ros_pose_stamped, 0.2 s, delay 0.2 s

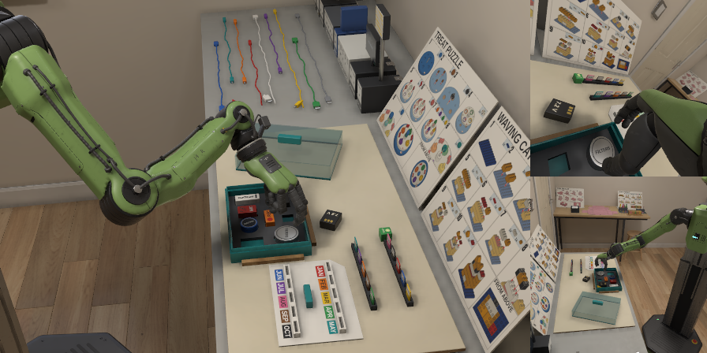R 409 -512 906, -1 -11 -99, 0 -99 11, 57, tips 15 11 124, 24 83 126, 7 84 125, -10 40 65. Base. Camera -433 -1347 1789, 57 60 -55, 70 -71 -5
pose: {position: {x: 0.4091, y: -0.5120, z: 0.9056}, orientation: {x: 0.998, y: -0.001, z: -0.006, w: 0.055}}
gripper: {position: 0.0573}
thumb: {thumb_x: 0.0154, thumb_y: 0.0109, thumb_z: 0.1243}
index: {index_x: 0.0237, index_y: 0.0827, index_z: 0.1256}
middle: {middle_x: 0.0066, middle_y: 0.0838, middle_z: 0.1252}
ring: {ring_x: -0.0100, ring_y: 0.0401, ring_z: 0.0655}
base: {forward: 0.0000, left: 0.0000, turn_left: 0.000}

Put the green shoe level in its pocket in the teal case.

pose: {position: {x: 0.4090, y: -0.5124, z: 0.9118}, orientation: {x: 0.998, y: -0.002, z: -0.007, w: 0.057}}
gripper: {position: 0.0571}
thumb: {thumb_x: 0.0152, thumb_y: 0.0105, thumb_z: 0.1247}
index: {index_x: 0.0238, index_y: 0.0824, index_z: 0.1257}
middle: {middle_x: 0.0067, middle_y: 0.0834, middle_z: 0.1251}
ring: {ring_x: -0.0100, ring_y: 0.0398, ring_z: 0.0657}
base: {forward: 0.0002, left: 0.0000, turn_left: 0.000}
